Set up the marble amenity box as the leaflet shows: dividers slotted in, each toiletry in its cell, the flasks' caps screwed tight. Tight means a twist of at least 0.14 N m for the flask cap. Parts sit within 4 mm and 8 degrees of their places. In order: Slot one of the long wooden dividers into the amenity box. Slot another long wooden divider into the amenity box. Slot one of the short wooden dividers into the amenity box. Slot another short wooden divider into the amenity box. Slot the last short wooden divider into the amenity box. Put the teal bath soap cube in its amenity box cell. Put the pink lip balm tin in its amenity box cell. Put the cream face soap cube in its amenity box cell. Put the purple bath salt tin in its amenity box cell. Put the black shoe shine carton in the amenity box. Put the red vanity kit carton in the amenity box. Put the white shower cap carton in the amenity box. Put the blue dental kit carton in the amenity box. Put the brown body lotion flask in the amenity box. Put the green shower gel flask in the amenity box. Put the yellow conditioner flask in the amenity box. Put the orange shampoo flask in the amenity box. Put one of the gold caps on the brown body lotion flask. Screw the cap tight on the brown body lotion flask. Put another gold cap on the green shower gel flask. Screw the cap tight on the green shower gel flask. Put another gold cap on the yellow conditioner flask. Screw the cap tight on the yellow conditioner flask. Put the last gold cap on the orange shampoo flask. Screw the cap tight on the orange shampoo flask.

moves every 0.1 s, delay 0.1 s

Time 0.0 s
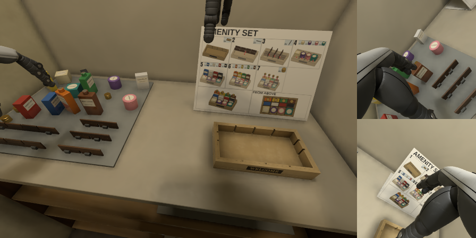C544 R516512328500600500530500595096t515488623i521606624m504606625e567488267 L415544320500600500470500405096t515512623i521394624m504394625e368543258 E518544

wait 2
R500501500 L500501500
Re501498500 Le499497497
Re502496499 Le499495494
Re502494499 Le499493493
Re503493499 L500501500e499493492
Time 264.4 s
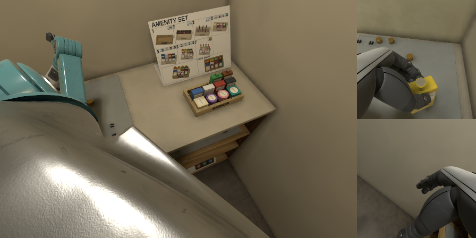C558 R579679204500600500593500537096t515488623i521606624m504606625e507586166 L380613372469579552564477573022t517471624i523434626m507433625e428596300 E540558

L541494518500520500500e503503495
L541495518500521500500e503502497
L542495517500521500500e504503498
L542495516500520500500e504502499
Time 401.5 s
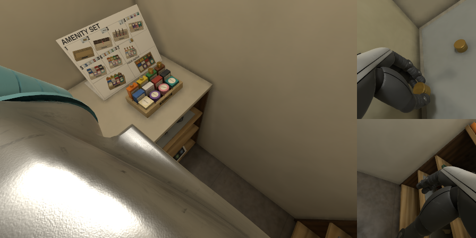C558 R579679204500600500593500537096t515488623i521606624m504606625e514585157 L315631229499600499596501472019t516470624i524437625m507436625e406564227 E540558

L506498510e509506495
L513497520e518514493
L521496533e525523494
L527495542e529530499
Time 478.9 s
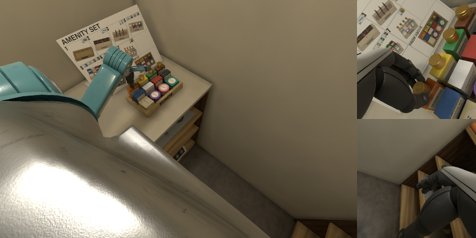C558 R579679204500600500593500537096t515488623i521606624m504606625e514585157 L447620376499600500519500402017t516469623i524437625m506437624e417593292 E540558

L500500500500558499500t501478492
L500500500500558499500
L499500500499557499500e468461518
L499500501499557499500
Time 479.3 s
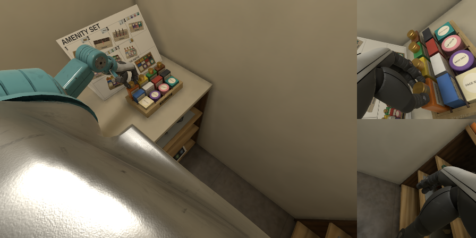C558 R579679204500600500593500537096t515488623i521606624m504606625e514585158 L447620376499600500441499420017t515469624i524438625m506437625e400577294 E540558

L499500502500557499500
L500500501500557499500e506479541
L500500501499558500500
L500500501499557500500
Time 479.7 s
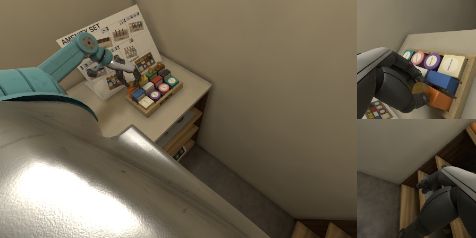C558 R579679204500600500593500537096t515488623i521606624m504606625e514585158 L447621376499600500401499489017t515469624i524438625m506437625e401568310 E540558

L500500501500553500500
L499499501500535500500
L499499501500515500500
hold
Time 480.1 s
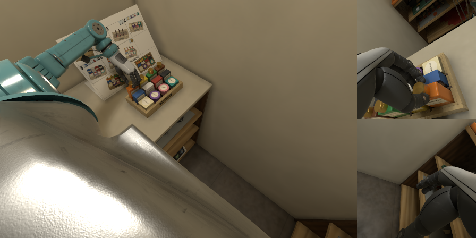C558 R579679204500600500593500537096t515488623i521606624m504606625e514585157 L446621377500600500408500539017t515469624i524438625m506437625e408564323 E540558

hold
hold
L501500500500497500500t500487496i499507498m500506498
L500500500500492500500t500499500i500501500m500501500
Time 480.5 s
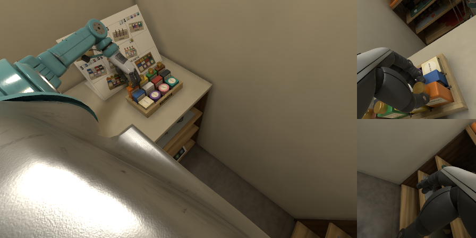C558 R579679204500600500593500537096t515488623i521606624m504606625e514585157 L447621377500600500408500538017t515469624i524437625m506436625e408564322 E540558

L500500499500477500500t500501500i500499500m500499500
L500500500500460501500t501501500i500498500m500499500
L500500499500451500500t501501500i500498500m500498500e476512460
L500500500501449500500t501502500i500497500m500497500
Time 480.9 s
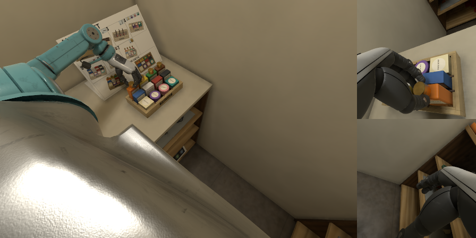C558 R579679204500600500593500537096t515488623i521606624m504606625e514585158 L447621377499600500400499491022t515472624i525435625m506435625e400566311 E540558

L500500500501449500500
L500500500500449499500e493514465
L501500500500449499500t500501500i500498500
L501500500500449499500i499499500e510526475
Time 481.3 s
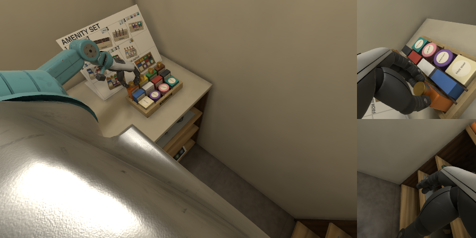C558 R579679204500600500593500537096t515488623i521606624m504606625e514585158 L447621377499600499432499426026t515474624i525433625m506432625e397572297 E540558

L501500500501450500500i499499500m500499500
L501500500501449500500t500501500
L500500500500449500500
L500501500500449500500
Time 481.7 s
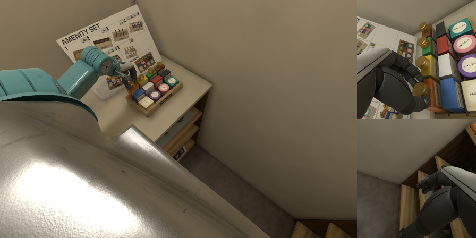C558 R579679204500600500593500537096t515488623i521606624m504606625e514585158 L447620377500600500498500400028t515475624i524432625m506431625e407586292 E540558

L501501500500449501500
L501501500499449501500
L501501500499449501500
L502501500499452501500
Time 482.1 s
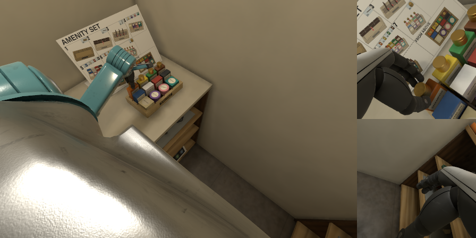C558 R579679204500600500593500537096t515488623i521606624m504606625e514585158 L446620377500600501565500424028t515475624i524432625m506431625e426596298 E540558

L502500499499469501500
L501500499499488501500
hold
L501501500499500500500
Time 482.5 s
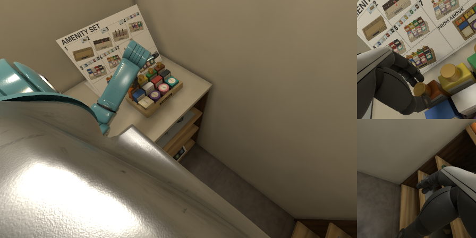C558 R579679204500600500593500537096t515488623i521606624m504606625e514585158 L447620377499600501584501445028t515475624i524432625m506431625e434597302 E540558

L501501500
L501501500500501500500t500496500i500505500m500505500
L500501499500503500500
L500500499500508500500t500496500i500505500m500505500
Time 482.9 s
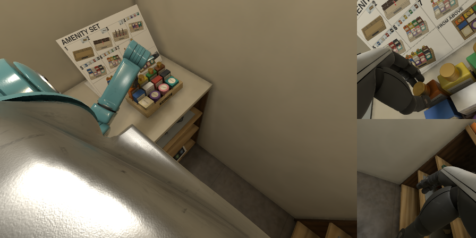C558 R579679204500600500593500537096t515488623i521606624m504606625e514585158 L447621376500600500583501444022t515472624i524435626m506435625e434597302 E540558

L500500500500513500500t500496500i500504500m500502500
L500500500499524500500t500492498i499504498m500504498e473495489
L499501500499539500500t501483495i499508497m500508496
L498501499500550500500t502476491i498512496m499512495
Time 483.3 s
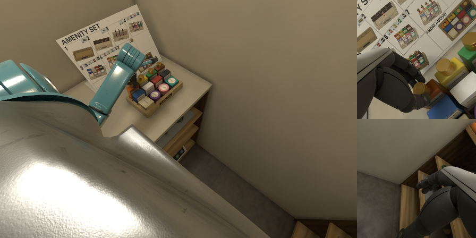C558 R579679204500600500593500537096t515488623i521606624m504606625e514585157 L447621376499600500558500419018t516470624i524437625m506437625e424595297 E540558

L499500499500553499500
L500500499500554499500t501477491i498513496m499512495
L500500500500554499500
L499499501500542499500
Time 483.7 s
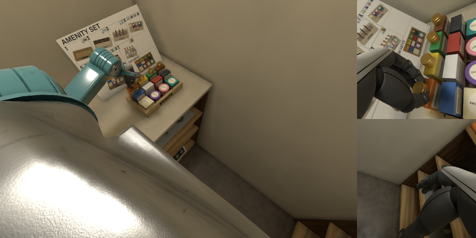C558 R579679204500600500593500537096t515488623i521606624m504606625e514585157 L447621376499600500485500401017t516469624i524437625m505437625e405584291 E540558

L499499501500521499500
hold
hold
L500499500500500500500
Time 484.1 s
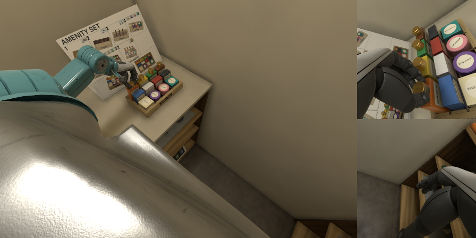C558 R579679204500600500593500537096t515488623i521606624m504606625e514585157 L447621376500600500467500405017t516469624i524437625m505437625e401579292 E540558

L500500500500502500500
L500500500500509500500
L499500500500517500500
L499499500500522500500
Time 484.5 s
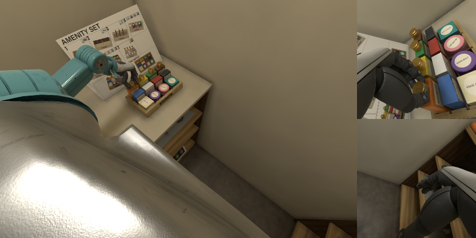C558 R579679204500600500593500537096t515488623i521606624m504606625e514585157 L447621376500600500456500410017t516469623i524437625m505437625e399577293 E540558

L500500500500523500500
L500500500500523500500
L500500500500523500500
L500499500500523500500t500478492
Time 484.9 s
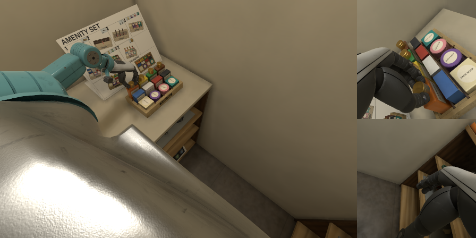C558 R579679204500600500593500537096t515488623i521606624m504606625e514585157 L446621376500600500429500430017t516469623i524437625m505437625e395570297 E540558

L500499501500522500500
L500499501500522500500
L500500500500523500500
L499500500500523500500
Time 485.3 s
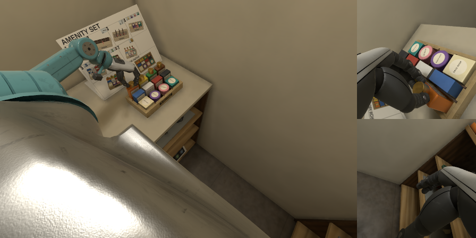C558 R579679204500600500593500537096t515488623i521606624m504606625e514585157 L446621376500600500410500456017t516469624i524437625m505437625e396567303 E540558

L500500500500523500500
L500500500500523501500
L500500500500523501500t498477492m501510496
L500499500499523500500
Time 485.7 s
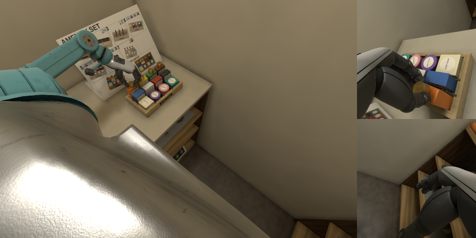C558 R579679204500600500593500537096t515488623i521606624m504606625e514585157 L446621377500600501401500487017t519469624i524437625m505438625e399565310 E540558

L500499500499523500500t495477491i498514495
L500500500500523500500
L500500500500499500500
hold
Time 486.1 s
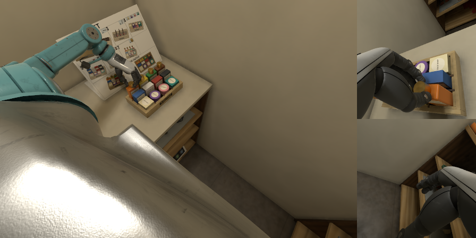C558 R579679204500600500593500537096t515488623i521606624m504606625e514585157 L446621377500600500400500508017t519469624i524437625m506438625e401563315 E540558

hold
hold
hold
L500499500500503500500t495477491
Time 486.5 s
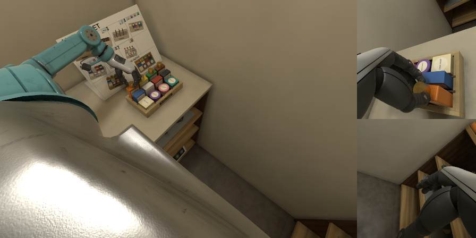C558 R579679204500600500593500537096t515488623i521606624m504606625e514585157 L446621377500600500400500502017t518469624i524437625m507438625e401564314 E540558

L500499499500505500500
hold
L500499500
hold
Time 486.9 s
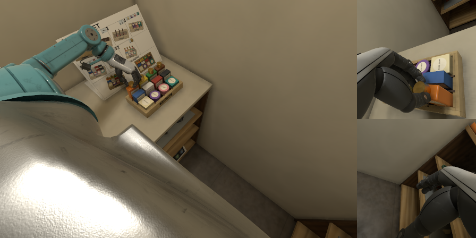C558 R579679204500600500593500537096t515488623i521606624m504606625e514585157 L446621377500600500400500506017t518469624i524437625m506438625e401563315 E540558

hold
Lt493477491
hold
hold
L500499499
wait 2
L500498500t496488496i499507498m500505498
Lt501500500i500501500m500501500
L500497500t500501500i500499500m500499500
L500496499t499501500i500498500m500498500
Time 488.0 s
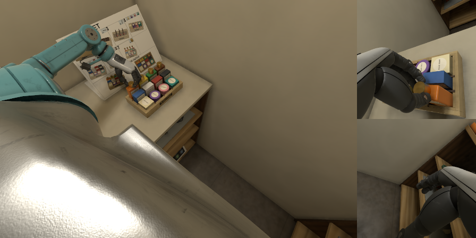C558 R579679204500600500593500537096t515488623i521606624m504606625e514585157 L446620377500600500400500506019t519471624i524436626m506438625e401563315 E540558

L500492499500501500500t498501500i500498500m500497500
L500487499t499502500i500498500m500497500
L497479493t498506500i500494500m500493500
L493473484t498505500m500494500
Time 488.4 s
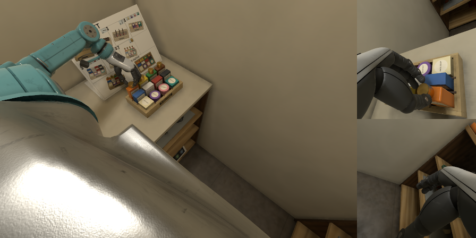C558 R579679204500600500593500537096t515488623i521606624m504606625e514585157 L446616376500600500400500507025t518473624i525434626m506434625e399561314 E540558

L488472472500496500500i499496500
L483475463499492500500m500499500
L479477458499490500500t499500500
L479478457499490501500t499500500
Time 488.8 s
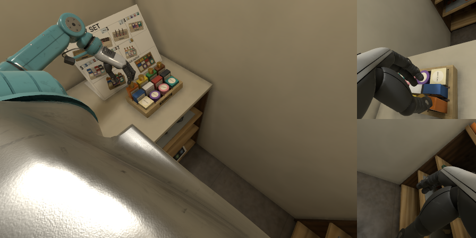C558 R579679204500600500593500537096t515488623i521606624m504606625e514585157 L441605364500600500400500500034t516477624i524429626m506429625e392564299 E540558

L481480459499490501500
L483482464499492500500
L488487473
L492492483499499500500
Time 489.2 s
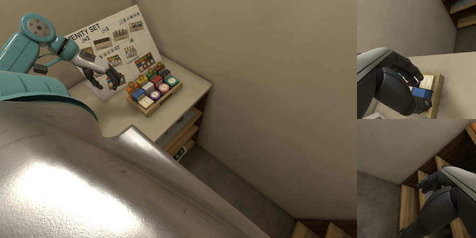C558 R579679204500600500593500537096t515488623i521606624m504606625e514585158 L433597348500600500401500487034t515478624i524429626m506429625e390567282 E540558

L496497492
hold
hold
hold
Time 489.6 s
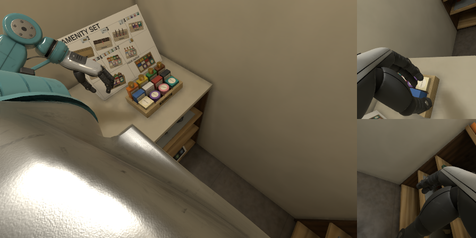C558 R579679204500600500593500537096t515488623i521606624m504606625e514585157 L432595345499600500401499487034t515478624i524429626m506429625e389567280 E540558

hold
hold
L501501501
hold
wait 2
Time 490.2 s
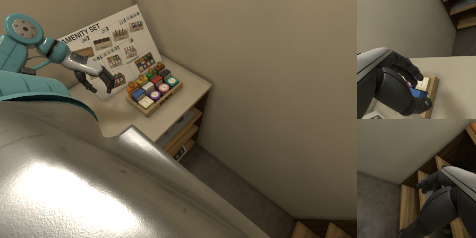C558 R579679204500600500593500537096t515488623i521606624m504606625e514585157 L432596345500600500401499487034t515478624i524429626m506429625e390567281 E540558

hold
hold
hold
hold
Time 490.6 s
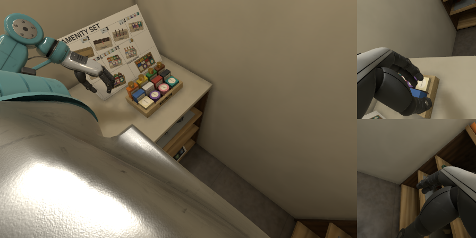C558 R579679204500600500593500537096t515488623i521606624m504606625e514585157 L432596345500600500401499487034t515478624i524429626m506429625e390567281 E540558

hold
hold
hold
hold
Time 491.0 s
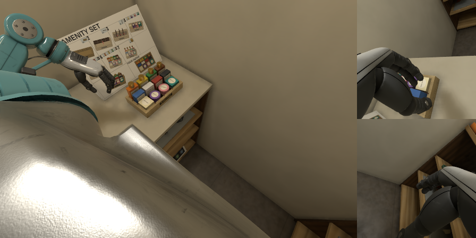C558 R579679204500600500593500537096t515488623i521606624m504606625e514585157 L432596345500600500401499487034t515478624i524429626m506429625e390567281 E540558

done
